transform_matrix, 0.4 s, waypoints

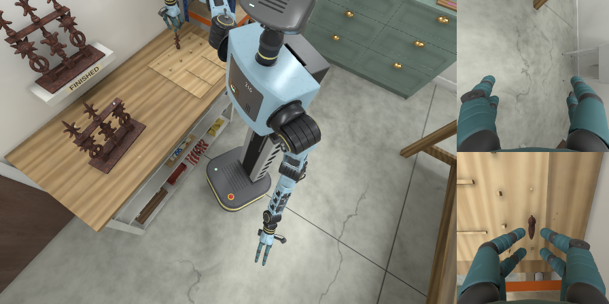R 88 -765 989, 0 0 -100, 44 -90 0, 22, tips 19 -19 131, 19 19 131, -19 19 131, -19 -19 131. L 195 516 618, 41 59 -70, 69 30 66, 112, tips 19 66 131, 19 -66 131, -19 -66 131, -19 66 131. Base. Camera 431 394 1827, -26 -34 -90, -88 48 7
right matrix: 0.899 0.439 -0.002 0.088 0.439 -0.899 -0.001 -0.765 -0.002 0.000 -1.000 0.989; gripper: 0.022; thumb: 0.019 -0.019 0.131; index: 0.019 0.019 0.131; middle: -0.019 0.019 0.131; ring: -0.019 -0.019 0.131
left matrix: -0.599 0.688 0.410 0.195 0.750 0.303 0.587 0.516 0.280 0.659 -0.698 0.618; gripper: 0.112; thumb: 0.019 0.066 0.131; index: 0.019 -0.066 0.131; middle: -0.019 -0.066 0.131; ring: -0.019 0.066 0.131
base: 0.000 0.000 0.000

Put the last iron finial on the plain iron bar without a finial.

right matrix: 0.895 0.446 -0.002 0.087 0.446 -0.895 0.000 -0.763 -0.002 -0.001 -1.000 0.928; thumb: 0.019 -0.020 0.131
